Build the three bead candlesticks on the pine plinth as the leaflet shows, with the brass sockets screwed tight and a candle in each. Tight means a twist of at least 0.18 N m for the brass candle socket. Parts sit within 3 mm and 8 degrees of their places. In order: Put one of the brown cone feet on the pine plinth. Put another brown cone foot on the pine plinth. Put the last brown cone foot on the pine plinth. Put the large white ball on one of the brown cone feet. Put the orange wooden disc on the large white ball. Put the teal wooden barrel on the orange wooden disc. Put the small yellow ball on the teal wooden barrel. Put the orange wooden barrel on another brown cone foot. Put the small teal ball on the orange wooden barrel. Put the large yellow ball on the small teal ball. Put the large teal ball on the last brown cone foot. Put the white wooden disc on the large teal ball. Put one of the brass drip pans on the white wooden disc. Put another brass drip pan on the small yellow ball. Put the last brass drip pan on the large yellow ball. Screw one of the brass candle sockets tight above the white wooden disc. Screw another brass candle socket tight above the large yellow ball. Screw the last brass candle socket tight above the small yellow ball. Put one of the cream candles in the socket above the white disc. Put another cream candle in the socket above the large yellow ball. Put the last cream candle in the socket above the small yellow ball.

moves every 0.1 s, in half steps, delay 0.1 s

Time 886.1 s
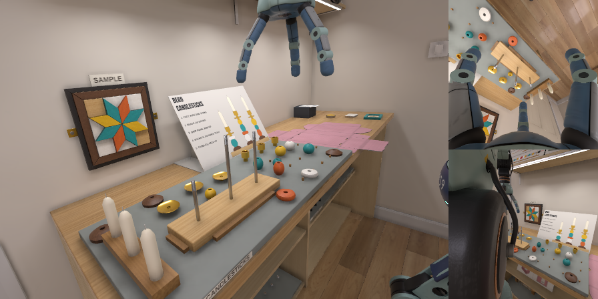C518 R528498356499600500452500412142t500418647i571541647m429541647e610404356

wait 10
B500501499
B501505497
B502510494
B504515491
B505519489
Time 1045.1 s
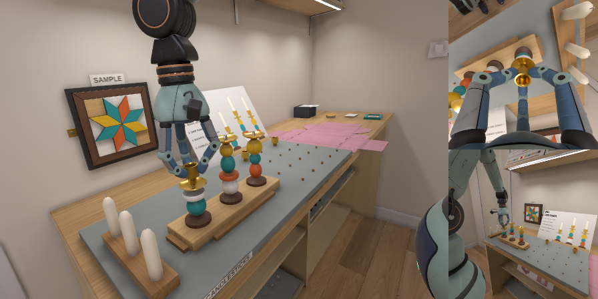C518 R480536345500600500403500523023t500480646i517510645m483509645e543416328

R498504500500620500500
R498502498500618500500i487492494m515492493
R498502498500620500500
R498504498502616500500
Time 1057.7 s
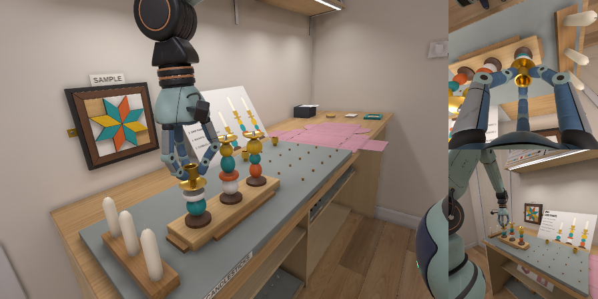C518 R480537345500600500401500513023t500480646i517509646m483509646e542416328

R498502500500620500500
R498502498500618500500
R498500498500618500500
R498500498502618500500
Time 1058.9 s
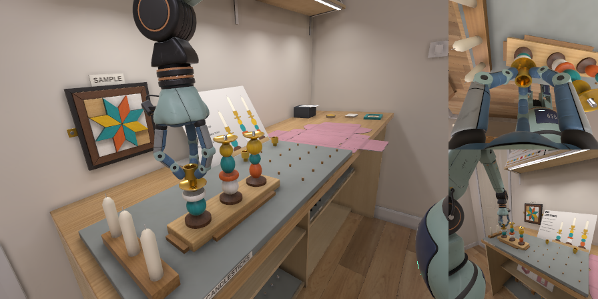C518 R480537345500600500594500533023t500481646i517510646m483510646e542416328

R500500500500524500500t500499500i501500500m499500500
R498498500t500497500i502502500m497501500
R498498500500492500500t500496500i503502500m496502500
R500498500500450500500
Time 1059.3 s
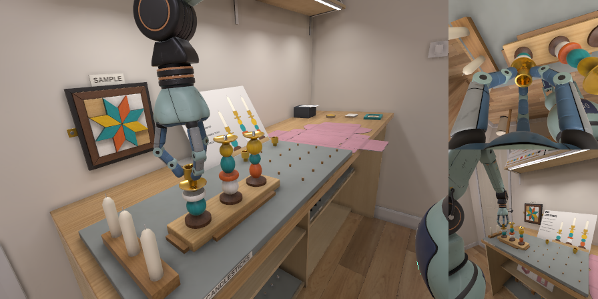C518 R480537345500600500600500503027t500479646i519511647m482511647e542416329

R500498500500406500500
R500500500500386500500
R500500500500382500500t500499500
R500500500498380500500
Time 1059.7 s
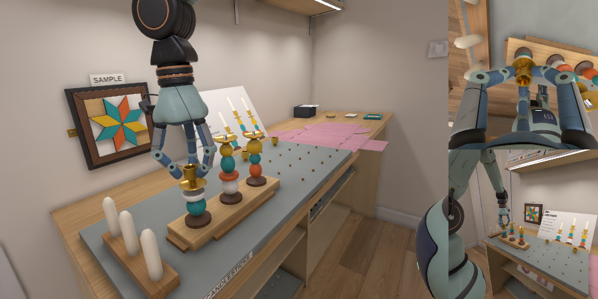C518 R480537345500600500582500557032t500476646i521512647m479512646e542416328

R500500500498380500500
R500502500500382500500
R500500500500382500500
R500500500498382500500
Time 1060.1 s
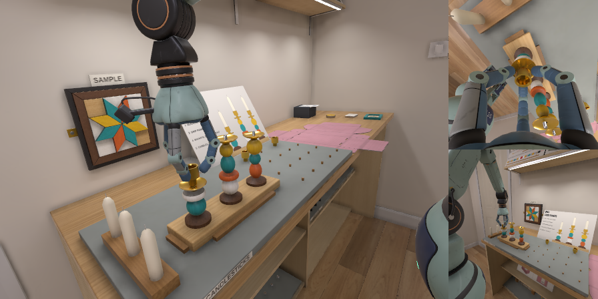C518 R480537345500600500506500600033t500475646i521512647m479512646e542416328

R500500500498384500500
R500500500498380500500
R500500500500380500500
R500500500500382500500
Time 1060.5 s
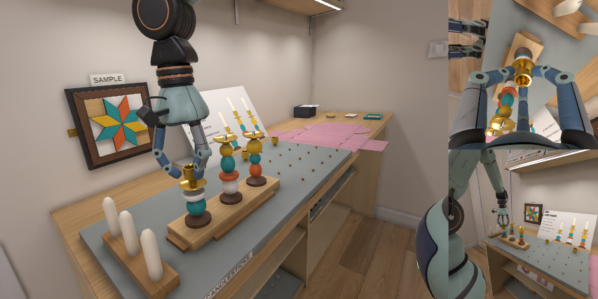C518 R480537345500600500426500567033t500475646i521512647m479512646e542416328

R500500500498384500500
R500500500498384500500
R500500500500382500500
R500500500500382500500
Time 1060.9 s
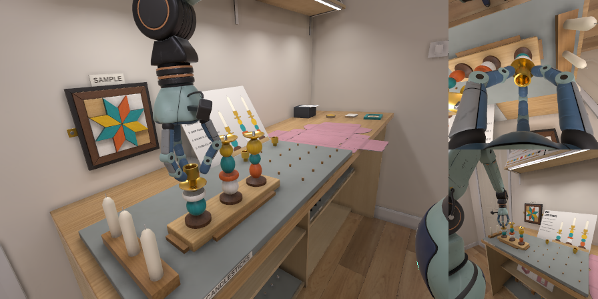C518 R480537345500600500401500484033t500475646i521512647m479512646e542416328

R500500500500382500500
R500500500498384500500
R500500500498382500500
R500500500500382502500
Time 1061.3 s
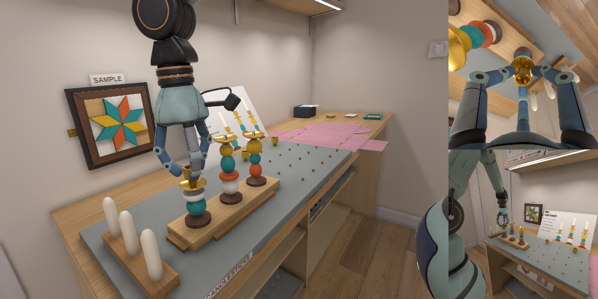C518 R480537345500600500451500413033t500475646i521512647m479512646e542416328

R500500500500380502500
R500500500500384500500
R500500500500382500500
R500500500500382500500
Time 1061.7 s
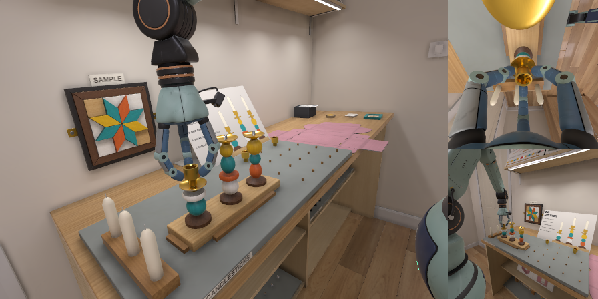C518 R480537345500600500536500407033t500475646i521512647m479512646e542416328

R500500500500390500500t500504500i496497500m504498500
R500502500500430500500
R500502500500476500500i496497500m504498500
Rt500504501i500500499m504498500
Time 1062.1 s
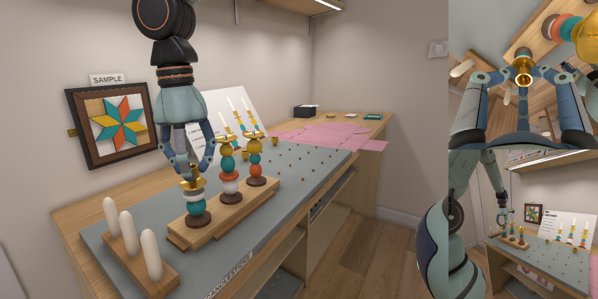C518 R480537345500600500590500456028t500478646i519511647m481511647e542416328

Rm501500500
Rt500501500i496498499m503498499
Rt500504497i490494496m508495496
R500500500500508500500t500507495i486492494m512493494
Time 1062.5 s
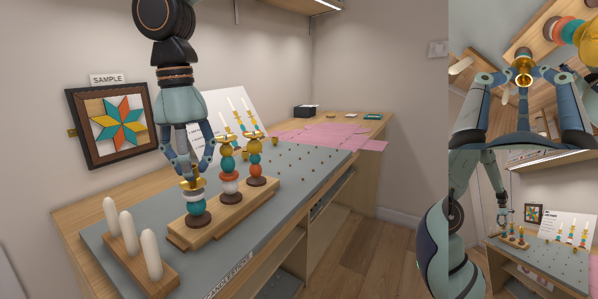C518 R480537345500600500590500457026t500480647i519511647m483510647e542416328

R500500500500550500500t500508496
R500500500500594500500
R500500500500614500500t500508497i487494494m511493494
R500502500500618500500t500510496i485493493m513492493
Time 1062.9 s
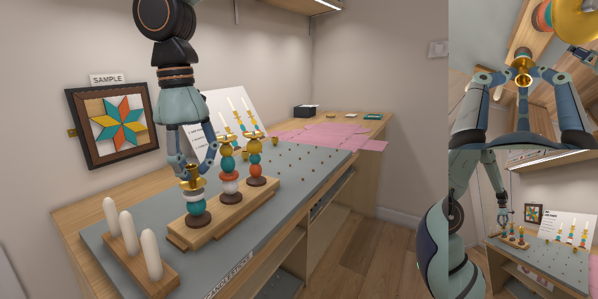C518 R480537345500600500562500421023t500480646i518509646m484510646e542416328

R500502500500620500500t500511495i483492492m514491492
R500502500500620500500t500512495m515491492
R500500500502620498500
R500500500502620498500
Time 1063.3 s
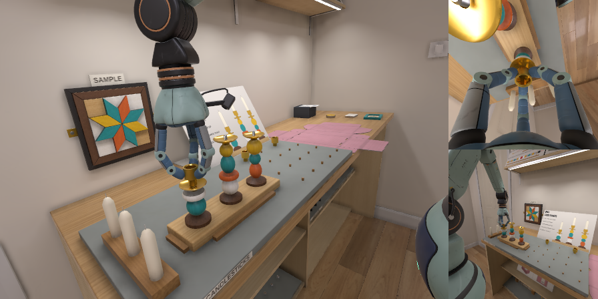C518 R480537345500600500476500403023t500480646i517509646m484509646e542416329

R500502500500616500500
R500500500500618500500
R500500500500620500500
R500502498500618500500
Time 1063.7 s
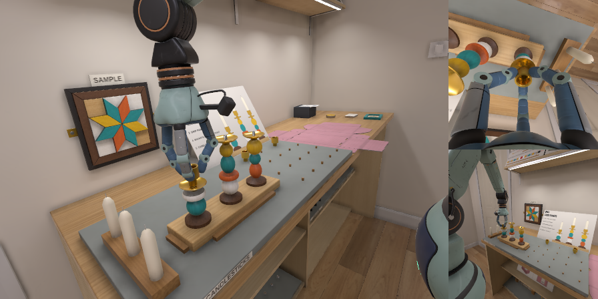C518 R480537345500600500409500458023t500480646i517509646m484509646e542416329

R500502498500618500500
R500502498502618500500
R500500498502618498500
R500500498500618500500
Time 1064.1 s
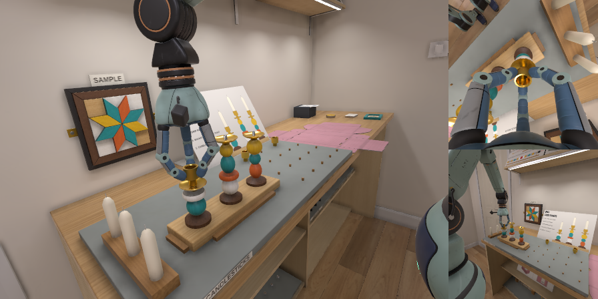C518 R480537345500600501410500544023t500480646i517509646m483509646e542416328

R498502500500618500500
R498502500500620500500
R498502498500620500500
R498500498500620500500
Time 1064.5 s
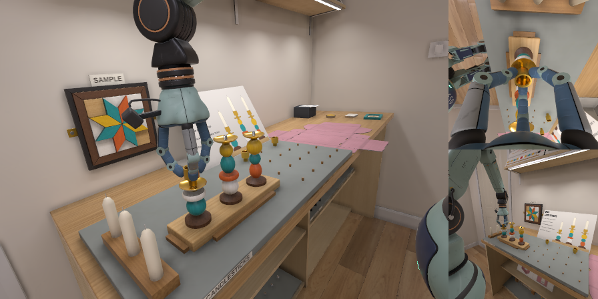C518 R480537345500600500478500598023t500481646i517510646m483509646e542416329

R498500500502620500500
R498502500502618500500
R498502500500618500500
R498502500500616500500
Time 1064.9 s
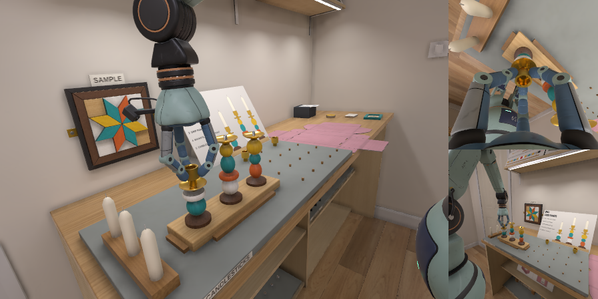C518 R480538345500600500563500578023t500481646i517510646m483509646e542416329

R498502500502618500500
R498500500502610500500t500509496i489493495m513494494
R500500500500570500500t500503499i496498499m504498499
R500500500t500499500i501500500m499500500
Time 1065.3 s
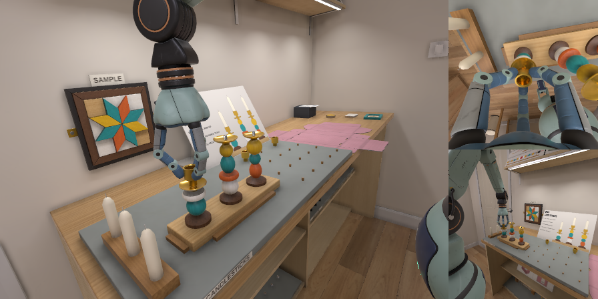C518 R480537345500600500600500507023t500481646i517510646m483510646e542416329

R500498500500504500500t500497500i502502500m497501500
R500498500500492500500t500496500i502502500m497501500
R500498500500452500500
R500500500500412500500t500499500m498501500
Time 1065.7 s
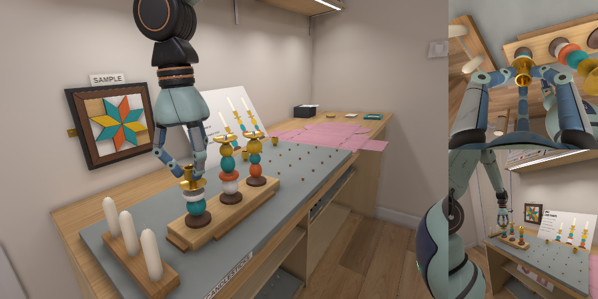C518 R480537345500600500600500510029t500477646i520512647m481511647e542416328

R498500500500392500500t500499500i501501500m498501500
R500500500498388500500
R500500500498386500500t500499500i501500500m499501500
R500500500500388500500i501500500
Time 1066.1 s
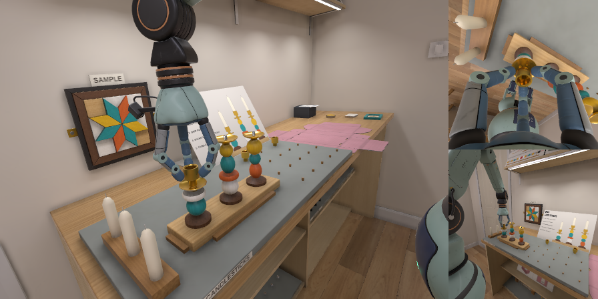C518 R480537345500600500562500579032t500476646i521512647m479512647e542416328

R500500500500390502500
R500500500498390500500
R500500500498388500500
R500500500500388500500
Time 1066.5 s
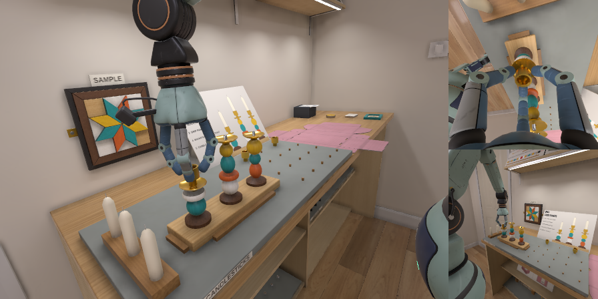C518 R480537345500600500483500599033t500476646i521512647m478512647e542416328

R500500500500388500500
R500500500498388500500
R500500502498388500500
R500500502500390500500
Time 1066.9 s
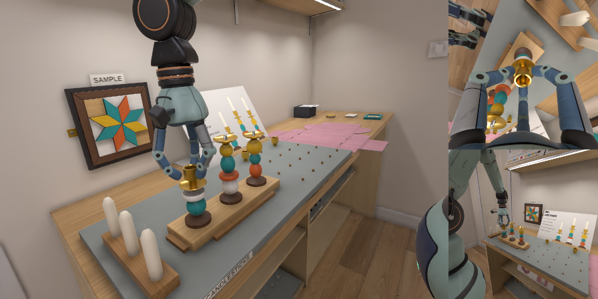C518 R480537345500600500415500552033t500476646i521512647m478512647e542416328

R500500500500388500500
R500500498500388500500
R500500500500388500500
R500500500498390500500
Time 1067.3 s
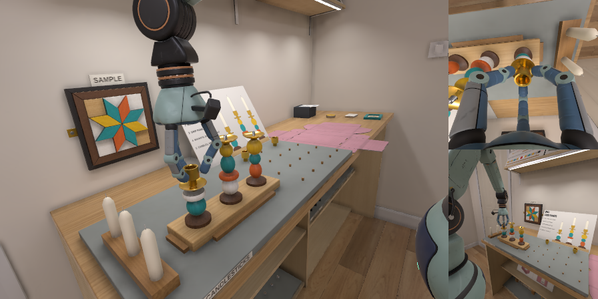C518 R480537345500600500405500470033t500476646i521512647m478512647e542416328

R500500500498390500500
R500500500500388500500
R500500500500390500500
R500500500500396500500t500504501i495497500m505497500
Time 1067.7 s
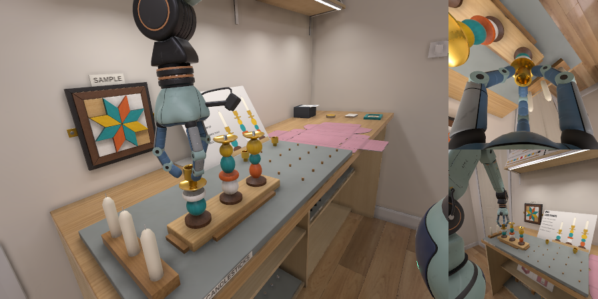C518 R480537345500600500458500409033t500476646i521512647m478512647e542416328

R500502500500434502500
Rt500505500i495497500
R500502500500498500500t500506500i499499500m505497500
Rt500504498i496498498m503498498
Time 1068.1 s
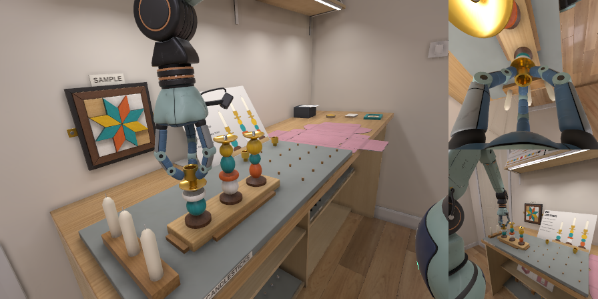C518 R480537345500600500496500400026t500479647i518511648m482510647e542416328

Rt500508496i489494495m510495495
Rt500512494i483490491m515491491
R500500500500508500500
R500500500500546500500t500513495i483490491m515491492
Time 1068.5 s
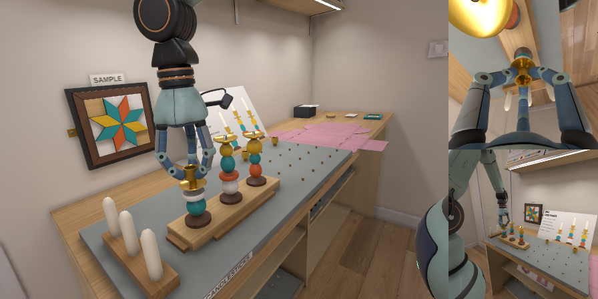C518 R480537345500600500496500400023t500480646i517510647m484510646e542416329

R500500500500586500500t500513494m516491492
R500500500500602500500t500514494i482490490m517490491
R500500500500606500500t500516492i479489488m519489489
R500502500500608500500t500518491i477487486m521488487
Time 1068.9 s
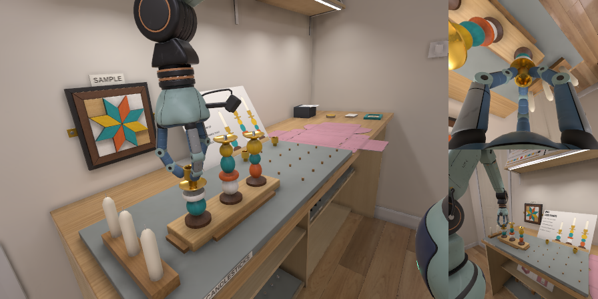C518 R480538345500600500438500422023t500481647i517510647m484509646e542416329

R500502500500608500500i476487485m522487486
R500500498500608498500
R500500498500608498500
R500502500500606500500
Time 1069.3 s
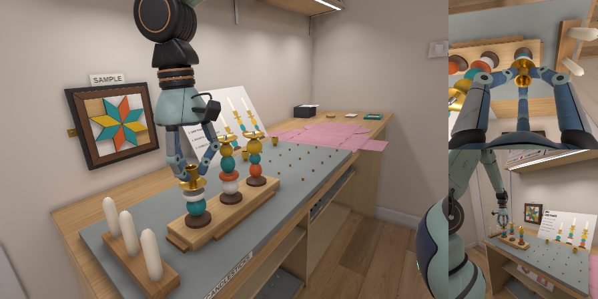C518 R480538345500600500400500491022t500481646i516510646m484509646e542416329

R500500500502606500500
R500500498502608500500
R498502498500606500500
R498500500500608500500
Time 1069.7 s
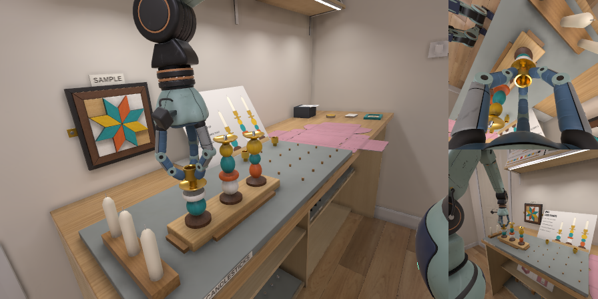C518 R480538345500600500424500565022t500481646i516510646m484509646e542416328

R498500500500608500500i478487486
R498502498500608500500t500516493i480489489m519489489
R498500498502608500500t500514494i483490491m517490491
R498500500502608500500t500515493i480490489m518488489
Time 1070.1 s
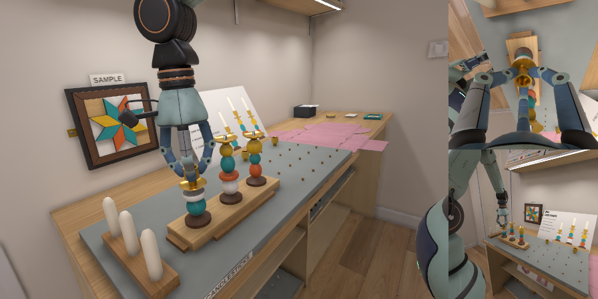C518 R480538345500600500496500600022t500481646i517509646m484511646e542416329

R498502500500608500500t500517491i476489486m520485487
R498502500500610500500t500518491i474490485m519483486
R498500500502602500500i473494486m518480486
R500500500502562500500i473497487m516476486
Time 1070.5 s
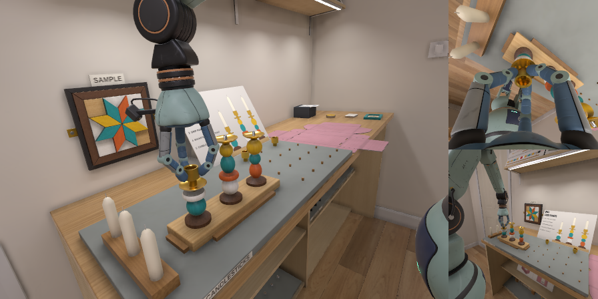C518 R480538345500600500569500573023t500481646i519503646m488516645e542416329

R500500500500524500500i474501488m514474486
Ri475503489m513471486
R502500498i475505489m512470486
Rt500513494i481501492m512477490
Rt500505498i494500498m504493498
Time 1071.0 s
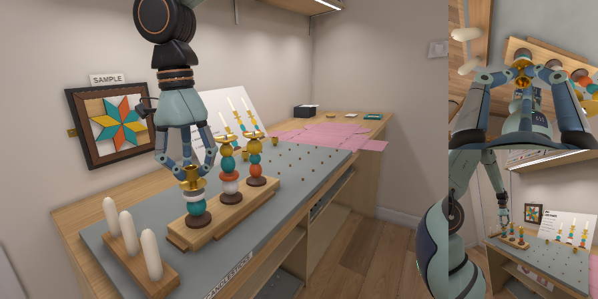C518 R480538345500600500581500558021t500482646i516501645m488517645e541416329

Rt500499500i501500500m499501500
Rt500497500i503502500m497501500
Rt500495500i503503500m495502500
R500498500t500491500i507509500m490501500
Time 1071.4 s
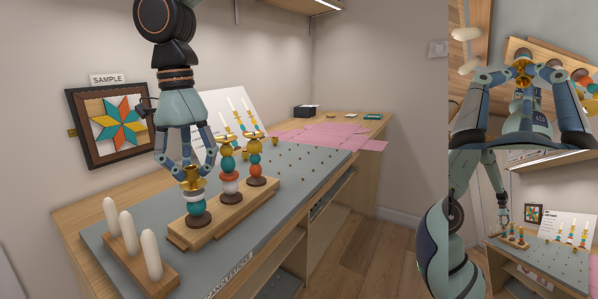C518 R480538345500600500581500558027t500479646i520501645m487519646e542416329

R500498500t500493500i508510501m490497501
Rt500496500i504510501m492496501
R500496500i500506501m496496501
R500476500
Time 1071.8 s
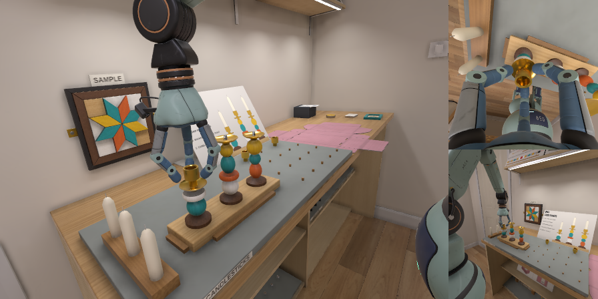C518 R480538345500600500581500558041t500472646i526512646m477516646e542416329

R501452504
R505430515m500499500
R513420534
R523438561500498500500
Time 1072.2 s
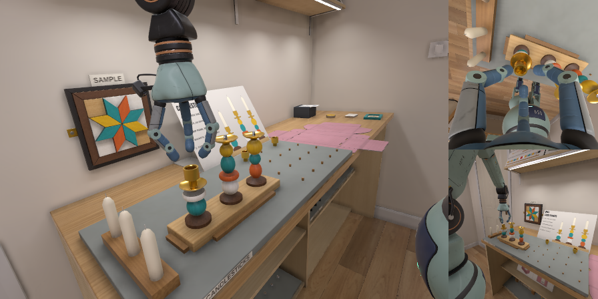C518 R481526347500600500581500558040t500472646i524514646m476515647e547413327

R530464586
R537488599500498498500
R537504603500496500500
R537514603
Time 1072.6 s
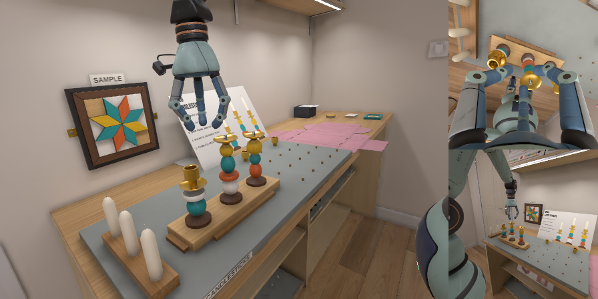C518 R488519366500600499580500560040t500472646i524514646m476514647e553411331

R537520603502498500500
R537524599502498500500
R536528597502496500500
R537530599
